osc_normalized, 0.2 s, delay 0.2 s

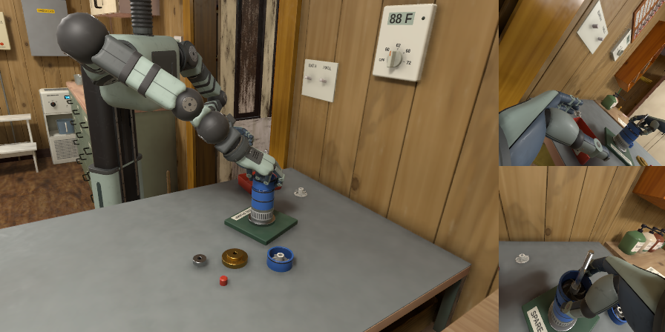R 556 -251 135, -2 50 -87, 100 4 0, 51, tips 12 7 105, 20 72 105, 5 71 105, -8 34 49. L 369 60 132, 40 -92 -3, -92 -40 -1, 80, tips 12 7 104, 18 -86 105, 3 -85 105, -10 -86 102. Base. Camera 752 -984 470, -28 88 -37, 95 32 4

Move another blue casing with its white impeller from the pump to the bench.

[-0.001, 0.001, 0.176, 0.000, 0.000, 0.000, 0.10, 0.000, 0.000, 0.000, 0.000, 0.000, 0.000, 0.000, 0.000, 0.000, 0.000, 0.000, 0.000, 0.000, 0.000, 0.000, 0.000, 0.000, 0.000, -0.97, 0.000, 0.000, 0.000, 0.000, 0.000, 0.000, 0.000, 0.000, 0.000, 0.000, 0.000, 0.000, 0.000, 0.000, 0.000]
